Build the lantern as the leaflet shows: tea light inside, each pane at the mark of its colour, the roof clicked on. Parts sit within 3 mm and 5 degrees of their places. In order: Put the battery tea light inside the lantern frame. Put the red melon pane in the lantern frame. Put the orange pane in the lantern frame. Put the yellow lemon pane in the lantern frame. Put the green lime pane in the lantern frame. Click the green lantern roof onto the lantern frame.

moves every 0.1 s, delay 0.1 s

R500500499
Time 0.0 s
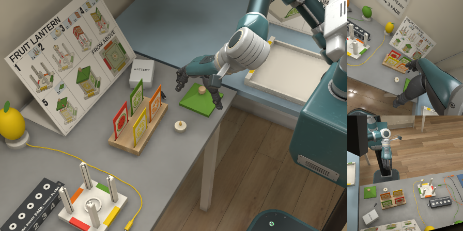C550 R511701433499600500418499557096t515488623i521606624m504606625r487607622l472604602e561649496

R500498499
R501493499e500494500
R501486498e500486500
R501481498e500481500
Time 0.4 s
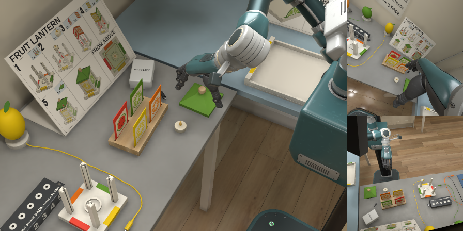C550 R511698433499600500418500557096t515488623i521606624m504606625r487607622l472604602e561646496

R500476499e501479500
R500475499e501479500
R500478499e500480500
R501480498e499481500
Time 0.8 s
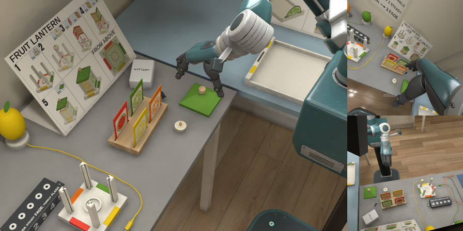C550 R511689433499600500418500557096t515488623i521606624m504606625r487607622l472604602e562639496

R501480498e499481501
R500480498e500480500
R500480499e500480500
R501480499e500480501
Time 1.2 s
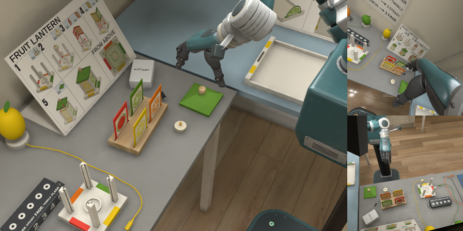C550 R511679433499600500418500557096t515488623i521606624m504606625r487607622l472604602e561628496

R501478499e500480501
R500480498e499480500
R500480498e499480500
R500480498e500480500
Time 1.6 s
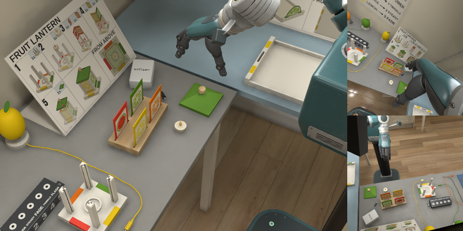C550 R511671433499600500418500557096t515488623i521606624m504606625r487607622l472604602e561622496

R501480499e500481501
R501484499e499482501
R500491499e498488501
hold
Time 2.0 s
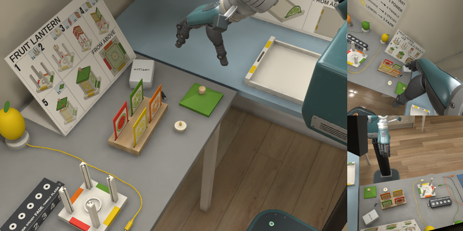C550 R511664433499600500418500557096t515488623i521606624m504606625r487607622l472604602e561612496

hold
hold
hold
R501499498
B500502500
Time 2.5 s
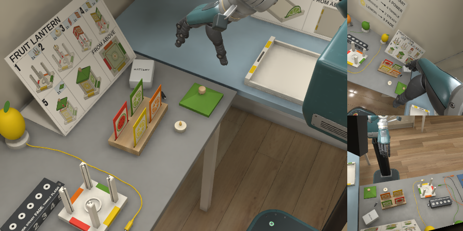C550 R511664433499600500418500557096t515488623i521606624m504606625r487607622l472604602e561612496

B501507502
B502516504
B502526507
B503536509
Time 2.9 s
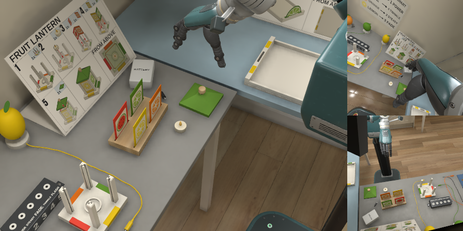C550 R507664428499600499417500556096t515488623i521606624m504606625r487607622l472604602e556612491

B504544511
B504550512
B504554513
B505558515
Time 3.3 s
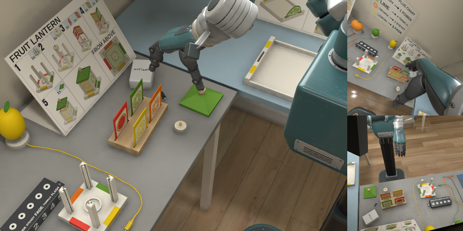C550 R493664407499600500415500553096t515488623i521606624m504606625r487607622l472604602e540612473

B505562516
B505564516
B505563515
B505561515
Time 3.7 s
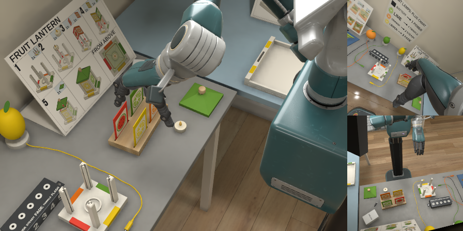C550 R478664384499600500413500550096t515488623i521606624m504606625r487607622l472604602e525612455

B505559515
B504555514
B504549512
B504542510
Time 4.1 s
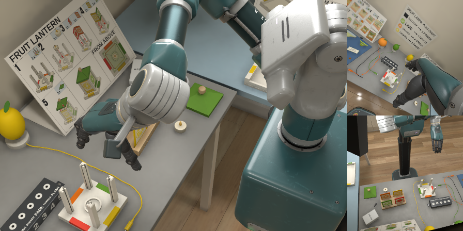C550 R462664356499600500411500545096t515488623i521606624m504606625r487607622l472604602e503612427

B503535509
B502527507
B502518504
B501509502
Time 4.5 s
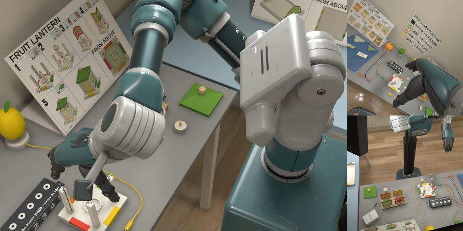C550 R455664344499600500410500544096t515488623i521606624m504606625r487607622l472604602e496612417

hold
hold
hold
hold
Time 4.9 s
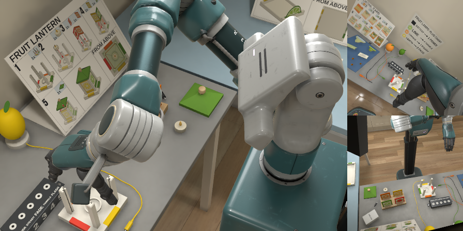C550 R455664344499600499410500543096t515488623i521606624m504606625r487607622l472604602e494612415

hold
hold
Rr500497501
Ri501500500m501500500r500476499l501488505
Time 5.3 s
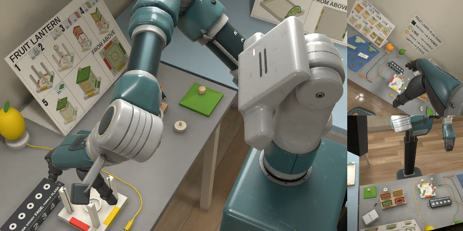C550 R455664344499600499410500543096t515488623i521606624m504606625r487606622l472604602e494612415

Ri502500500m502500500r501442481l505457504
Ri502500500r502441455l507438480
Rr503464451l505452456
Rl503480459
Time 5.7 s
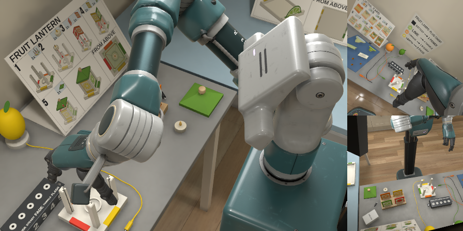C550 R455664344499600499410500543096t515488623i523605624m506606625r489543589l478547595e494612415

hold
Rr500500497l500501492
R502501501500501500500t500504501i500493501m500496500r500501496
R505506510500503500500t500509501i500488501m500491500r500501496
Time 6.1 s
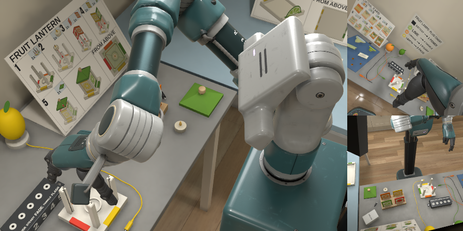C550 R455664344499600499410500544096t515489623i523603625m506605625r490540569l479539561e495612415

R509512520500506500500t500511501i501486501m500488500
R514518532500510500500t500513500i501488500m500488500
R517521540500512500500t500512500i500489500m500488500
R518524543501513500500t500512500i500489500m500488500e519507530
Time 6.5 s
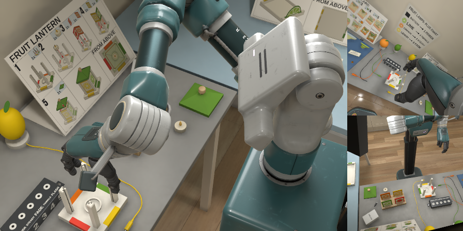C550 R459670355499600499415500553072t515503624i524588626m506592625r490540566l478539560e497614421

R518525544501514500500t500506500i500496500m500489500e526498526
R519524543501514500500t500505500i500496500m501495500e527501526
R519524543500513499500t500504500m501496500e525511529
R518525544500514499500t500504500m500498500
